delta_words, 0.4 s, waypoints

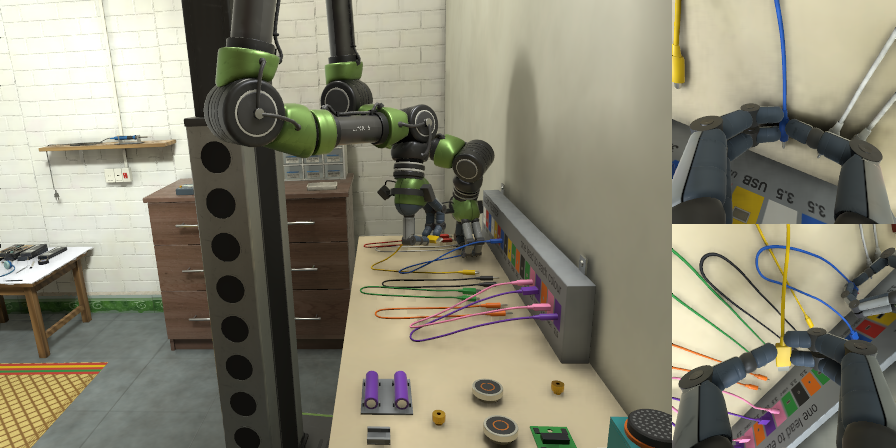R 175 329 1007, 34 92 22, 59 -39 71, 8, tips 0 -15 128, 12 8 130, -12 12 130. L 293 425 1167, 3 98 -21, -12 21 97, 2, tips 0 10 127, 12 -9 131, -12 -10 130. Base. Camera 1225, -1 27 96, 100 5 0

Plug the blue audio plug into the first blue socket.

R right 1 tipaway 0 close 8t500505498i500496498m500495498 L up 4 tipaway 0 close 2t500500501i500503499m500504499 B500500500
